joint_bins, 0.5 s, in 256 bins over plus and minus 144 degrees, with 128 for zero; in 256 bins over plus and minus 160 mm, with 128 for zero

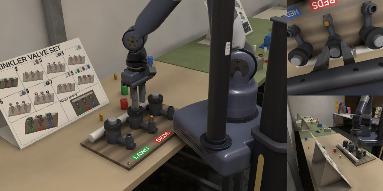R joints -54 23 116 0 40 28, 242 256 124, 0 1 -100, -45 89 1, 28. Torso joints 541. Base. Camera -694 640 646, 82 -36 -44, -42 -91 -5

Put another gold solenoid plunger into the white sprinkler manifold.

132 140 112 128 133 124 65 128 128 128 128
